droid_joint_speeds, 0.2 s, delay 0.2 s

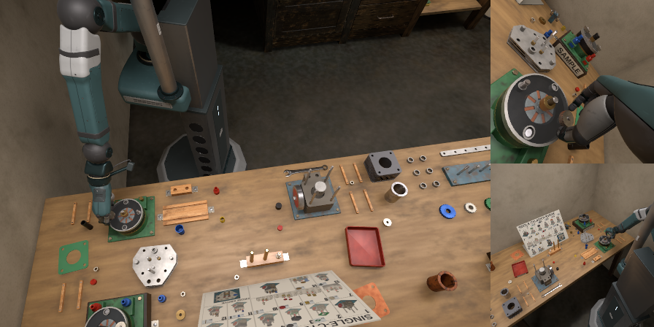R joints -91 43 107 -11 -16, 46 590 87, 17 8 -98, -24 97 4, 21, tips 15 23 124, 15 74 126, 6 43 74. Torso joints 674. Base. Camera -466 822 1014, 11 -48 -87, -98 -21 -1

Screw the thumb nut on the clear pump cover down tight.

[0.03, 0.01, -0.04, 0.10, 0.49, 0.79, 0.000, 0.000, 0.000, 0.000, 0.000, 0.000, 0.000, 0.000, 0.000, 0.000, 0.000, 0.000, 0.00]
